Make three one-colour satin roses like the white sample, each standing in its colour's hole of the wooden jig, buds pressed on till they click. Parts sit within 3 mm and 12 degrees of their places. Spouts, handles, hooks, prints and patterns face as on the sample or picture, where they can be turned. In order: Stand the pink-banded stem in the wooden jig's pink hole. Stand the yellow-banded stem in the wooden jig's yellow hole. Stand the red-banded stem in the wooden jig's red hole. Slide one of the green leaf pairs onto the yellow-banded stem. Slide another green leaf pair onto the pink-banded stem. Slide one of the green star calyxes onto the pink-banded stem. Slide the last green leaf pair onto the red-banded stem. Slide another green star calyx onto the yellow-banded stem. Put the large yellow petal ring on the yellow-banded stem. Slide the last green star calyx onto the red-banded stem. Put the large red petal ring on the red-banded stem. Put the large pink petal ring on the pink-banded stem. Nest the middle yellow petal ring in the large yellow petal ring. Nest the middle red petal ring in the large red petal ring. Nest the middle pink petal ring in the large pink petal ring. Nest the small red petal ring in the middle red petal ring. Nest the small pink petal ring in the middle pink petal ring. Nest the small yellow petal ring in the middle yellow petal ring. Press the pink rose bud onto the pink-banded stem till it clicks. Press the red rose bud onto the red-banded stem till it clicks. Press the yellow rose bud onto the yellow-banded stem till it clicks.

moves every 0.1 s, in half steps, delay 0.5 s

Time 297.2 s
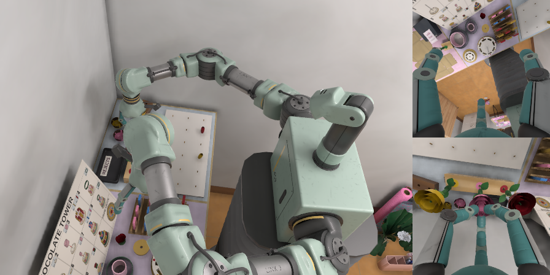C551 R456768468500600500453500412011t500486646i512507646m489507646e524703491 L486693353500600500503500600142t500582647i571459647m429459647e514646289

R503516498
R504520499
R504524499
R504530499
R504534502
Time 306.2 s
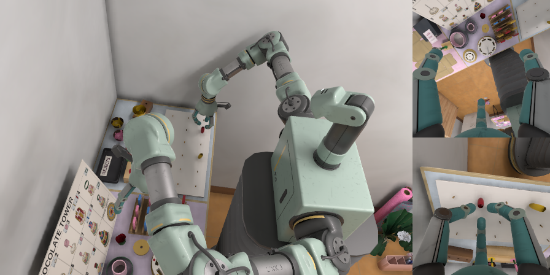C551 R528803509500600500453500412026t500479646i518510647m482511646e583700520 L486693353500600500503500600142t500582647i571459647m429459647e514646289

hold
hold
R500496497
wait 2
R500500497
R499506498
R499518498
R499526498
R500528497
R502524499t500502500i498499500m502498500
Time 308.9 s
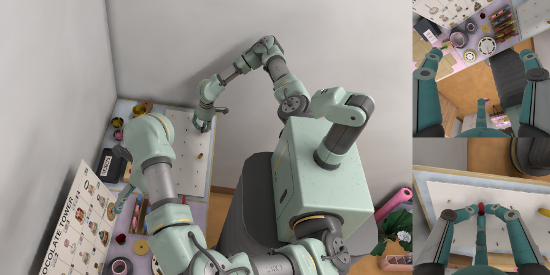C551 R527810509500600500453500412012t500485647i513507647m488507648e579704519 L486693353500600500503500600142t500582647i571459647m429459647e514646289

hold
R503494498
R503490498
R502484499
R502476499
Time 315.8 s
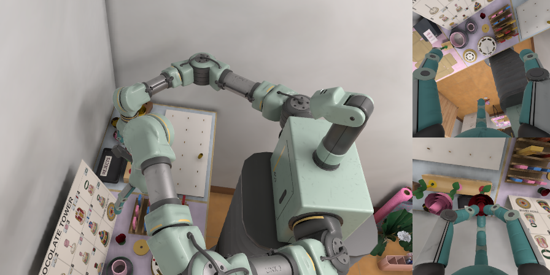C551 R458768447500600500453500412009t500487646i511507646m489506646e518703484 L486693353500600500503500600142t500582647i571459647m429459647e514646289

R503520500t500524485i471482476m529484477
R503526500t500525484i470482474m530483475
R503530500m530482474
R504534502
R506536501
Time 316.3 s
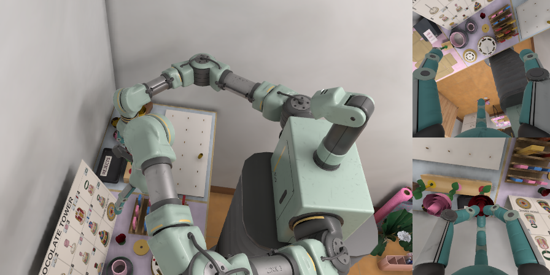C551 R458769446500600500453500412008t500488646i510506646m490506646e518704484 L486693353500600500503500600142t500582647i571459647m429459647e514646289

R507534502
R507526502
R505518504
R505508504
R507502502
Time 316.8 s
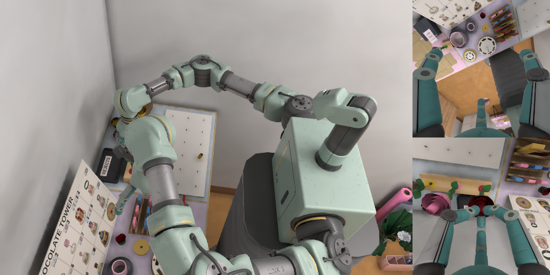C551 R457769446499600500453499412007t500488645i510506645m490506645e517705484 L486693353500600500503500600142t500582647i571459647m429459647e513646290

R507498502
R507496500
hold
R506496498
Rt500523486i472483478m528484478
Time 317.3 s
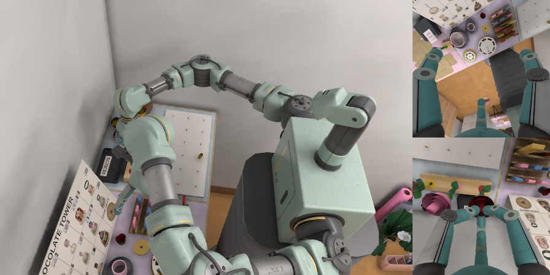C551 R457769446500600500453500412007t500488645i510506645m490506645e517704484 L486694353501600500503500600142t500582647i571459647m429459647e513646290

Rt500518490i478487485m522488485
hold
R502496499t500515491i480488487m519489487
R500494497505500496500t500511494i485491491m515492491
R499492496507500492500t500509496i489493494m511494494
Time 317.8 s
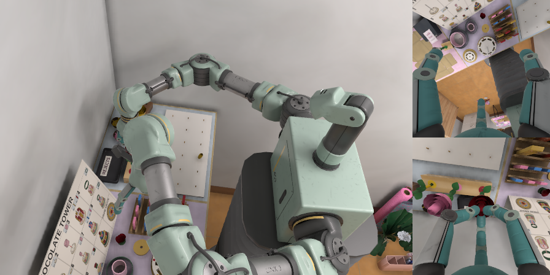C551 R458769446500600500453500412007t500488646i510506645m490506645e518704484 L486693353500600500503500600142t500582647i571459647m429459647e514646289

R496488491509500488500t500507497i491495495m508496496
R495486489511500487500t500505498i493496497m506497498
R493486488508498491500t500505498i495497497m505498498
R497490490508498494500t500504498i496498498m504498498
R500494493503500498500t500503498m504498498
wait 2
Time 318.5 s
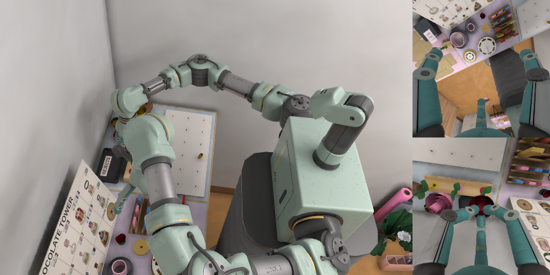C551 R457768446505600504453505412009t500487647i511506646m489506646e514702480 L486693353500600500503500600142t500582647i571459647m429459647e514646289

Rt500503499i496498498m503498498
hold
hold
R503502498i497498499m503499499
R504506499t500502499
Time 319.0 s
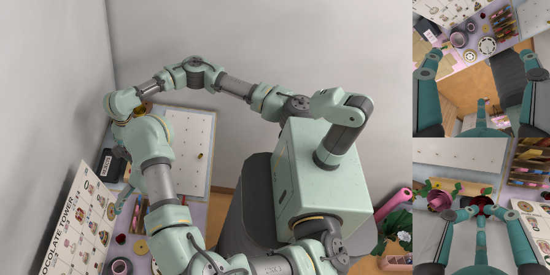C551 R456767445508599508454511412010t500486646i511507646m489506646e512701477 L486693353500600500503500600142t500582647i571459647m429459647e514646289

R504508499
R503504500m502499499
Rt500501500i499500500m501500500
Rt500499500i501501500m499500500
Rt500498500i502501500m498501500
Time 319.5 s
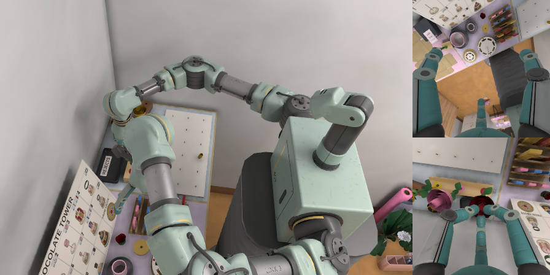C551 R456767445508599507454510412011t500487646i511507647m488506646e512701477 L486693353500600500503500600142t500582647i571459647m429459647e514646289

Rt500498500
hold
Ri501501500
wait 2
Ri501500500
hold
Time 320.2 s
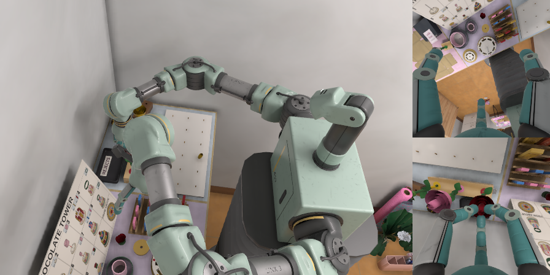C551 R456768445508599507454510412015t500484647i513508647m486508646e512702477 L486693353500600500503500600142t500582647i571459647m429459647e514646289

hold
hold
hold
R503498500
hold
hold
R503496500t500496500i503502500m496502500
Rt500495500i504502500m496503500
Rm496503500
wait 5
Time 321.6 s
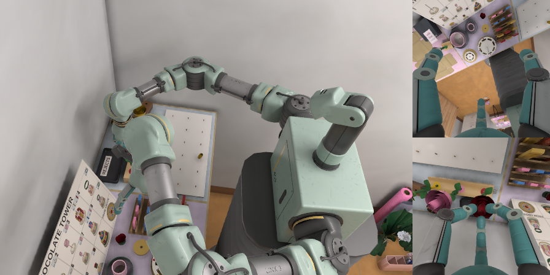C551 R456768445508599507454510412021t500481647i516509647m484509646e512702477 L486693353500600500503500600142t500582647i571459647m429459647e514646289

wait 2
R503494498
R503492498
R503484498
R504478499
R508466501
R515460504501500502500
R534462510501500504500
R559476519502500506500
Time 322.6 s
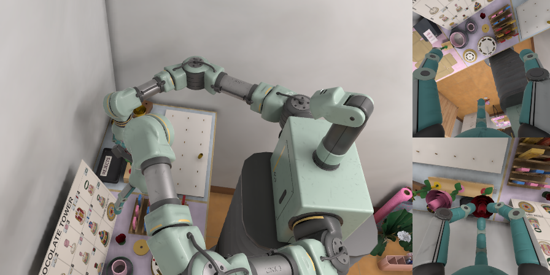C551 R456768445508599507454510412026t500479647i518510647m482511647e512701477 L486693353500600500503500600142t500582647i571459647m429459647e514646289

R583502526502500506500
R598528532503500508500
R606550533503498510500
R610560536505498514500
R612566534505498514500
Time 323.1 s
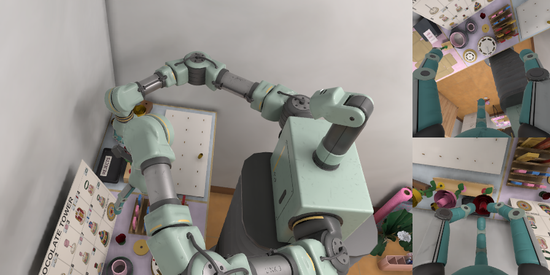C551 R458762446507599508454510412026t500479647i518510647m482511647e514698480 L486693353500600500503500600142t500582647i571459647m429459647e514646289

R612568534505500514500
R611568533505500514500
R611566533505500516500
R611566533505498516500
R612566534505500514500
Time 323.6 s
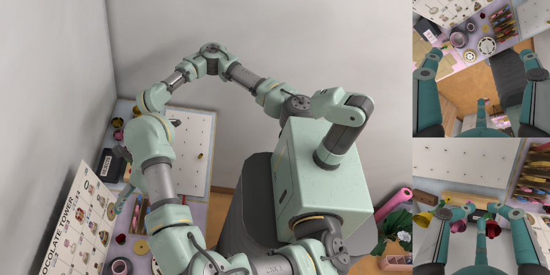C551 R478768453500599510454509412026t500479647i518510647m482511647e528700496 L486693353500600500503500600142t500582647i571459647m429459647e514646289

R609566534504500512500
R604564533504500512500
R593560529503498510500
R579554524503498508500
R556542516
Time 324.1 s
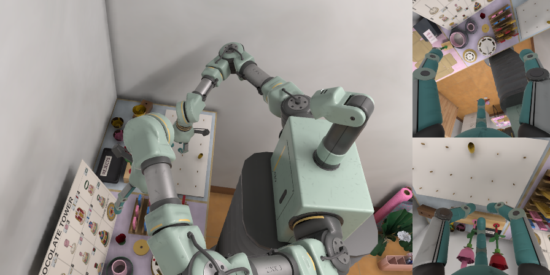C551 R502784461488598514453507412026t500479647i518510647m482511647e548708509 L486693353500600500503500600142t500582647i571459647m429459647e514646289

R534532510
R517520503
R508512501
hold
hold
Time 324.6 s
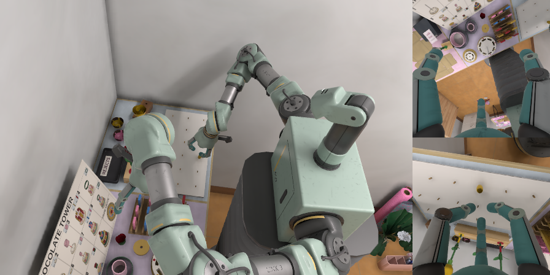C551 R523798468480597516453505412026t500479647i518510647m482511647e565712515 L486693353500600500503500600142t500582647i571459647m429459647e514646289

hold
R502500499
R500506500
R498518501501500502500
R497528502
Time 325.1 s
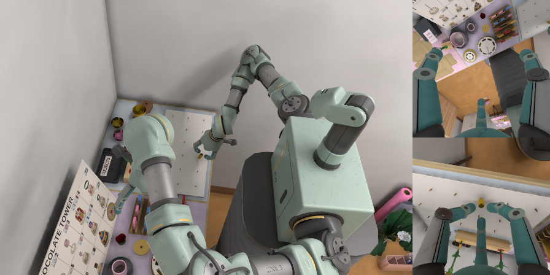C551 R528803470479596517453505412026t500479647i518510647m482511647e568714515 L486693353500600500503500600142t500582647i571459647m429459647e513646289

R497530502
R495526504t500502500i498499500m502499500
R497516502t500504499i495497498m504497499
R498510501t500502500i498499500m502499500
Rt500503499i496498498m503498499
Rt500499500i501501500m500500501
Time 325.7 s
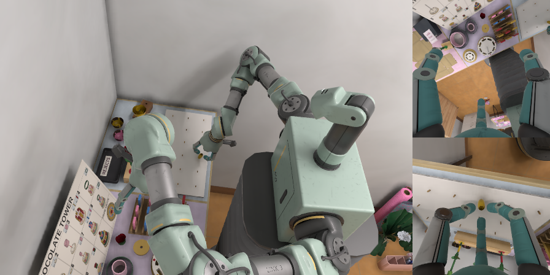C551 R528806470479596517453505412026t500479647i518510647m482511647e567715515 L486693353500600500503500600142t500582647i571459647m429459647e513646289

Ri501501500
Rt500503501i498499501m502499501
Rm505497500
Rt500505500
Rt500506500i496497500m505497500
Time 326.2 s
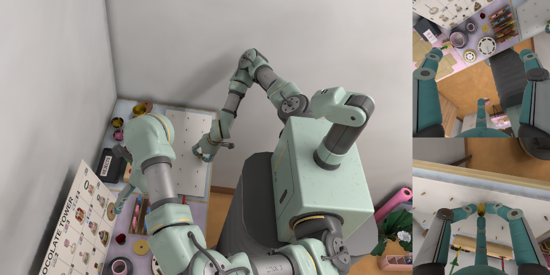C551 R526811471479596517453505412019t500482646i515509646m484509646e567717514 L486693353500600500503500600142t500582647i571459647m429459647e513646289

Rt500501499i496497500m501500499
Rt500502499i499500499m503498498
Rt500505497i496498497m507495496
hold
Rt500505498m506496497
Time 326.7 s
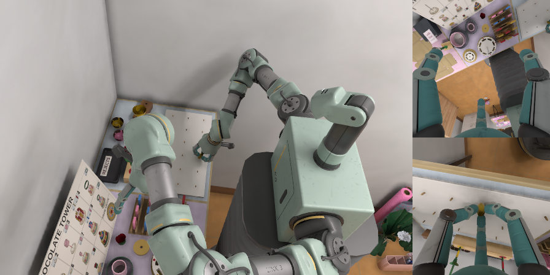C551 R526811471479596517453505412013t500485647i513507647m487508648e567717514 L486693353500600500503500600142t500582647i571459647m429459647e513646289

hold
hold
R503494498
R503490498
R503482498
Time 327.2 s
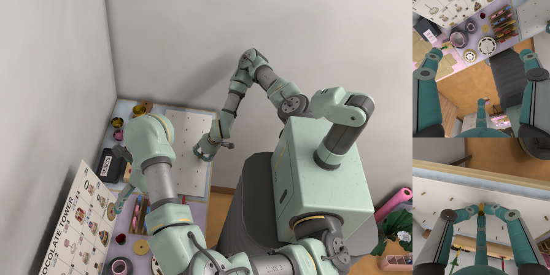C551 R526811471479596517453505412012t500486647i512507646m488507647e567717514 L486693353500600500503500600142t500582647i571459647m429459647e513646289

R500476497
R499464498
R494454502
R479442508499502498500i499499500
R459434515498502497500t500500501i501500502m499500502
R436426525495500494500t500502501i499499502m501500502
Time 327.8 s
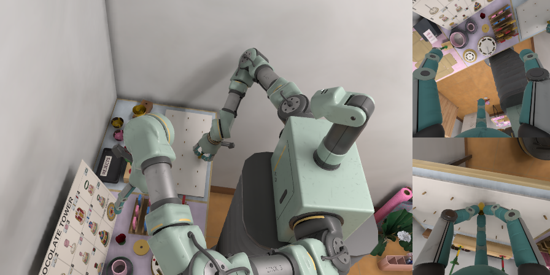C551 R527809471479596517453505412009t500488646i511506646m489506646e567716514 L486693353500600500503500600142t500582647i571459647m429459647e513646289

R421420531494500492500m501499502
R407418536493500490500t500504501i497498501m503498501
R400416536493500490500t500504500i496498500m504498500
R421434528494500492500t500501500i498499499m502499499e461476491
R456460515496500495500t500505497i494496496m507496496
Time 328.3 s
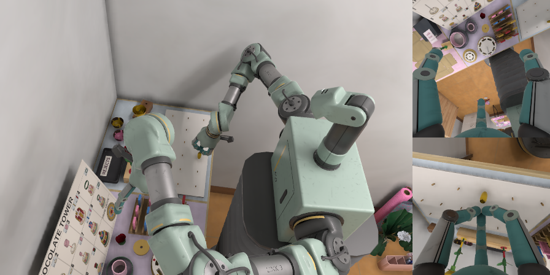C551 R523800472479596517453505412003t500490645i509505645m493504645e568711516 L486693353500600500503500600142t500582647i571459647m429459647e513646289

Ri494496496
R502496499t500505498
hold
hold
hold
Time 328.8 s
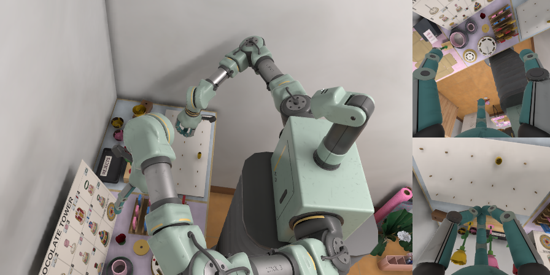C551 R504783480486598512453504412000t500492647i508504648m493504648e564704516 L486693353500600500503500600142t500582647i571459647m429459647e513646289

R502496499
R503494498t500501499i498499499m503498498
R505488496t500493499i505503499m495503499
R511486495499500498500t500487500i510506500m488507500
R525496489498500497500t500488500i510506500m488506500
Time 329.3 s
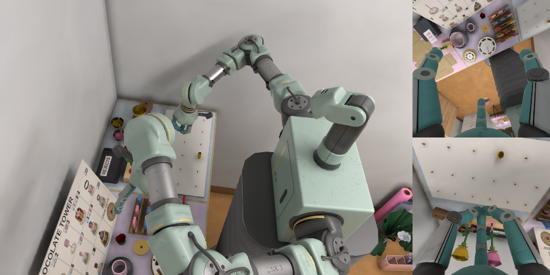C551 R502781481487599511453504412000t500493647i507504647m494504647e563703516 L486693353500600500503500600142t500582647i571459647m429459647e514646289

R539512486496500495500t500492500
R555536480494500492500m496502500
R562552477490500490500
R568566475488500487500
R568572475488500487500
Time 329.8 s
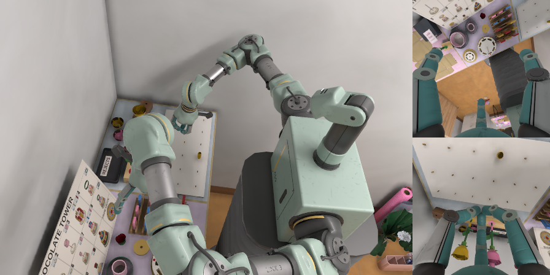C551 R502781480487599511453504412008t500487646i510506646m491506646e563702516 L486693353500600500503500600142t500582647i571459647m429459647e514646289

R563568478491500487500
R553560481493500490500
R535546487
R523534491
R511520495
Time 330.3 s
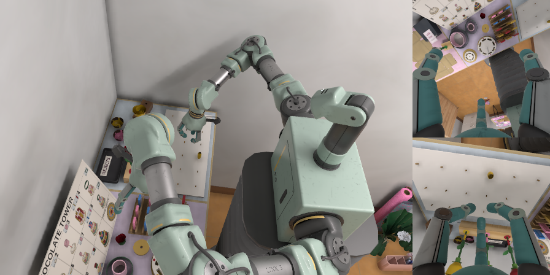C551 R513789476493600506453502412025t500479646i518510647m482510647e566704517 L486693353500600500503500600142t500582647i571459647m429459647e514646289

hold
hold
R502498499
hold
hold
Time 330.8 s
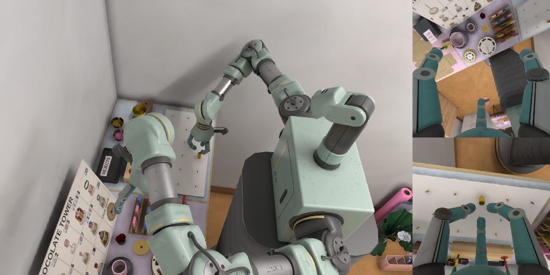C551 R524802473500600501453501412025t500479646i518510647m482510647e567709516 L486693353500600500503500600142t500582647i571459647m429459647e514646289

hold
hold
R500496497
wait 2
R500502497
R503506498
R503518498
R504526499
R502530499
R503526498i499500500m501500500
R500518497t500503499i495497498m505497498
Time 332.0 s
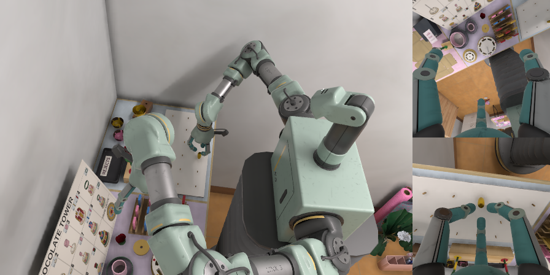C551 R524804473500600500453500412025t500479646i518510647m482510647e567710516 L486693353500600500503500600142t500582647i571459647m429459647e514646289

R502510496t500502500i498499500m502499500
Rt500503499i496498498m504498498
Rt500500501i501501501m499500501
hold
Rt500502501i499499501m502499501
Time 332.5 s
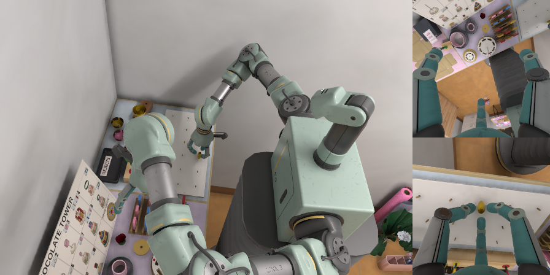C551 R524809473500600500453500412025t500479646i518510647m482510647e565713515 L486693353500600500503500600142t500582647i571459647m429459647e513646289

Rt500505500i497498500m504498500
Rt500506500i496497500m505498500
Rt500506500i496497500m505497500
Rt500501500i498499500m501500500
Rt500503498i496498497m504497497
R502498499
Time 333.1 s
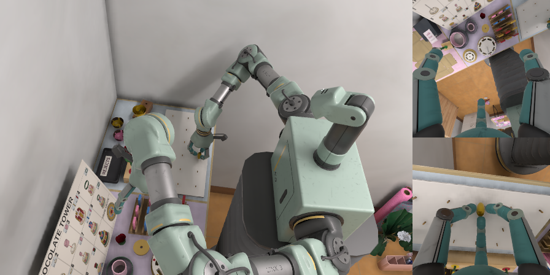C551 R524811472500600500453500412020t500481647i515509647m484509647e565713515 L486693353500600500503500600142t500582647i571459647m429459647e514646289

hold
hold
Ri497498499
hold
hold
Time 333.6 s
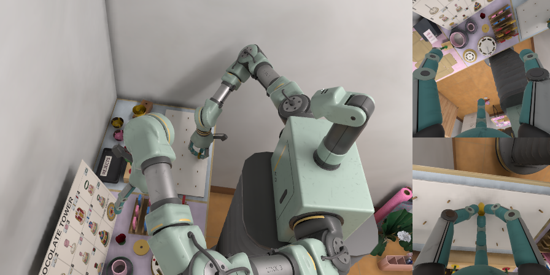C551 R524810472500600500453500412013t500486647i512507647m488507647e565713515 L486693353500600500503500600142t500582647i571459647m429459647e513646289

R502494499
R502490499
R502482499
R503474498
R500464497
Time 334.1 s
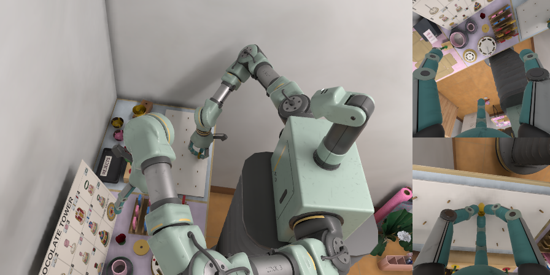C551 R524811473500600500453500412012t500486647i512507646m488507646e565713515 L486693353500600500503500600142t500582647i571459647m429459647e513646289

R494454499
R479444505
R462434513
R439426522
R422420530
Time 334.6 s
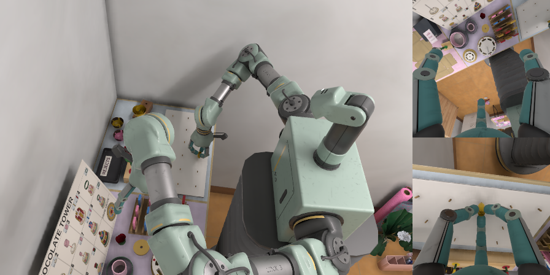C551 R524809473500600501453501412012t500486647i512507646m488507646e566712515 L486693353500600500503500600142t500582647i571459647m429459647e514646289

R410418533
R405416533
R402418535e448474486
R402418535500500500500e443474483
R400418536e436478477
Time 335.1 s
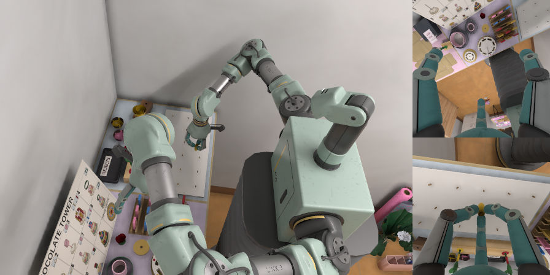C551 R518797475500600501453500412012t500486647i512507646m488507646e566707516 L486693353500600500503500600142t500582647i571459647m429459647e514646289

R402416535
R402416535
R403418537
R404422535
R410426533
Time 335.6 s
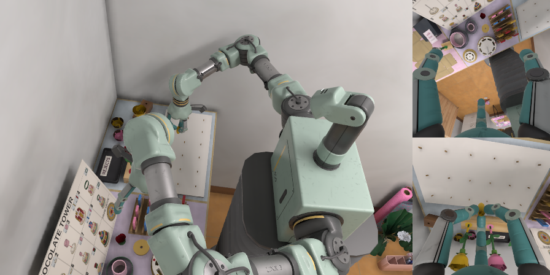C551 R495778484500600500453500412012t500486647i512507646m488507646e555701513 L486693353500600500503500600142t500582647i571459647m429459647e514646289

R421436528
R435446523
R453466517
R470482510
R488496504
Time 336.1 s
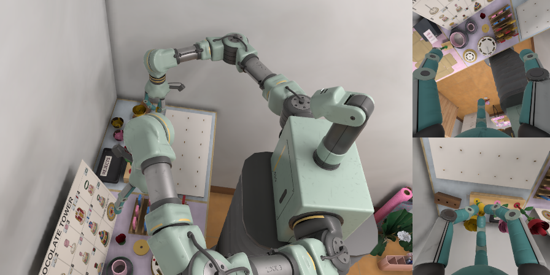C551 R475762491500600500453500412012t500486647i512507646m488507646e544697508 L486693353500600500503500600142t500582647i571459647m429459647e514646289

hold
R502500499
Ri496498498m503499499
hold
hold
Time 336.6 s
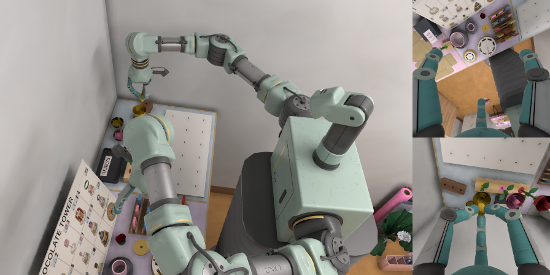C551 R461752497500600500453500412012t500486647i512507646m488507646e532694500 L486693353500600500503500600142t500582647i571459647m429459647e514646289

hold
hold
hold
R505496496
hold
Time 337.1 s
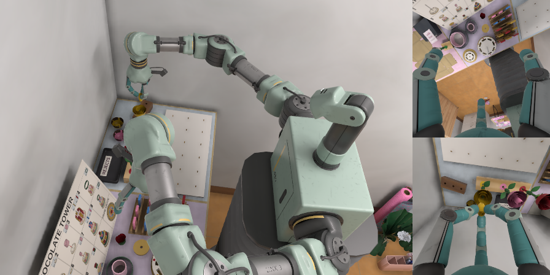C551 R460753497500600500453500412012t500486647i512507646m488507646e531694499 L486693353500600500503500600142t500582647i571459647m429459647e514646289

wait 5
R503500498
R502506496
R498524494
R494540492
R491550492
R493548490
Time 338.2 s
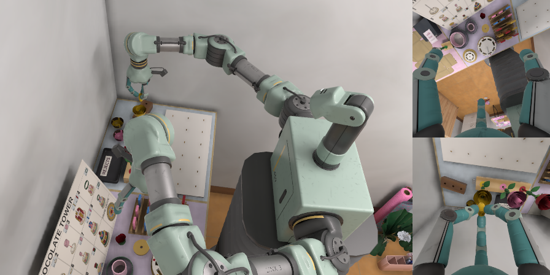C551 R460753497500600500453500412012t500486647i512507646m488507646e531694499 L486693353500600500503500600142t500582647i571459647m429459647e514646289

R495538494
R501528494m504497498
R503522498
R505518496
R505512496
